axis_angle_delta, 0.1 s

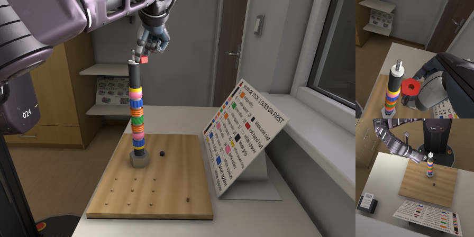R 458 -82 390, -35 18 -92, 46 89 0, 18, tips 13 18 105, 12 59 105, 5 38 54, -8 35 48, -18 35 44. Base. Camera 450 -653 472, 17 90 -41, 98 -17 2

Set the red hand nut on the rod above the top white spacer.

position: 0.5 2.6 2.9; rotation: 0.17 -0.25 0.95 1.6; gripper: 0.2; thumb: 0.0 0.7 -0.1; index: 0.2 -0.7 -0.2; middle: 0.0 0.0 0.0; ring: 0.0 0.0 0.0; little: 0.0 0.0 0.0
